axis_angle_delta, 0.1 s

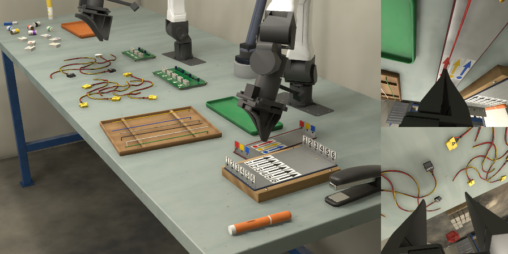R 353 -320 941, 32 19 -93, 19 95 26, 75. L 316 451 840, 38 1 -93, 1 100 2, 1. Camera 1158 1429 1406, -50 -78 -38, -83 55 -3

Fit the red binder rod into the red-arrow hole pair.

right position: 0.0 0.0 0.0
left position: 0.0 0.0 0.0; gripper: 1.1
